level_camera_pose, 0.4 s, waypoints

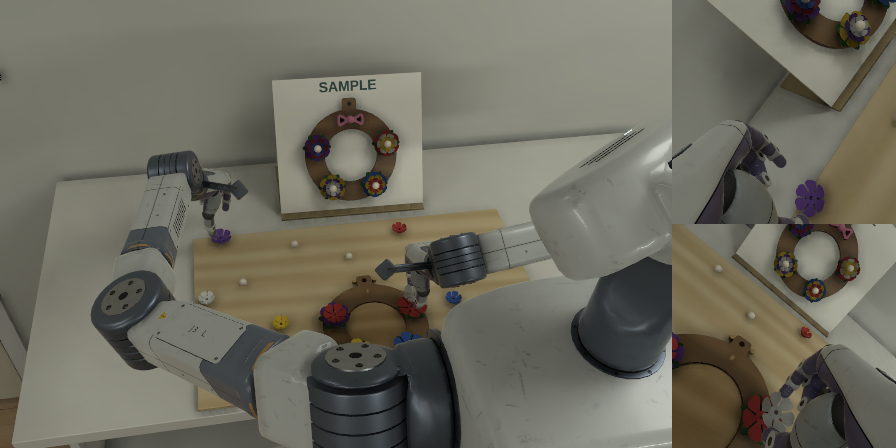R 163 933 762, 0 100 0, -17 0 99, 20, tips 15 23 124, 15 72 125, 6 44 71, -10 41 63, -21 40 56. L -199 936 938, 0 100 0, -26 0 -97, 34, tips 15 -12 124, 15 -80 125, 6 -43 74, -9 -41 66, -21 -39 59. Base. Camera 1006, 2 71 70, 100 -3 0
R541733440500600500483500599020t500500500i500500500m500500500r500500500l500500500 L450734484500600500474500403034t500500500i500500500m500500500r500500500l500500500 B500500500

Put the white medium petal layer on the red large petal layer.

R541736441500600500483500599005t500502500i500497500 L450741484500600500474500403028t500497500i500503500m500500499
